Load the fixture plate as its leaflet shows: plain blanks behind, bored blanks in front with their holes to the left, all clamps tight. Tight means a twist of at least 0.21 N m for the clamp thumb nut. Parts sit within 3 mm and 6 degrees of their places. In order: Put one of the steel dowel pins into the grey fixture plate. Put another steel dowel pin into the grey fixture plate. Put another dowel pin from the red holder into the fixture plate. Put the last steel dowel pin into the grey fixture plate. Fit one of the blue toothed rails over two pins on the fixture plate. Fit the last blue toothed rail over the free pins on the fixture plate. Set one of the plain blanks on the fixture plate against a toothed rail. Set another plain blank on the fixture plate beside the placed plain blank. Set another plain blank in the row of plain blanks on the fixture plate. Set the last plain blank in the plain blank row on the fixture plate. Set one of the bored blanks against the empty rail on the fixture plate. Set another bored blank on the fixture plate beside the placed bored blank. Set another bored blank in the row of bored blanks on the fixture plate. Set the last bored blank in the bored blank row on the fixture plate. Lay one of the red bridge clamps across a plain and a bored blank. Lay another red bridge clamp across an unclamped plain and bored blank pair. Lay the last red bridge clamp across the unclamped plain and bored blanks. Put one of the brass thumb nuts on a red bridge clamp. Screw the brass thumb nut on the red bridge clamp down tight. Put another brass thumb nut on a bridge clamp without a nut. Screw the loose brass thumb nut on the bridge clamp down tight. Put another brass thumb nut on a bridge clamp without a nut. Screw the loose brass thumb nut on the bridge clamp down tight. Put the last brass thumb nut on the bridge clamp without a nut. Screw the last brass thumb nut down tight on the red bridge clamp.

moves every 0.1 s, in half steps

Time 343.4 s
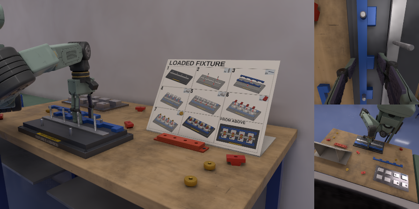C513 R431564478500600500438500422048e416514390

R500494500
R499480504500496500500
R495458511500488500500
R485454527498468500504
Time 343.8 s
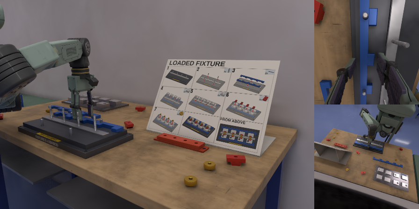C513 R430559479500600500441500419048e416512391

R474472549498440500500
R466492566500418500500
R464500574500410502500e587518576
R462502573500408502500e586520590
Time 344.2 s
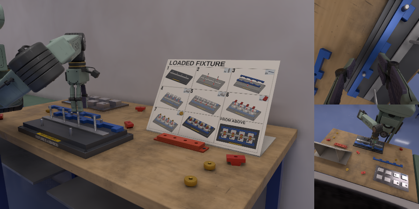C513 R424555492500600500491500400052e431512404

R462502575500406500500e578518596
R462502575502408500500e564508597
R461502577502406500500e546486595
R462502575500408500500e539486595
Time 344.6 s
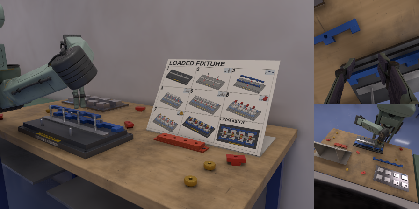C513 R417556506500600500550500413052e445513425

R462504573500406500500
R462506575501406502500
R464506576501408502500e525510604
R462506575502406500500e512494597
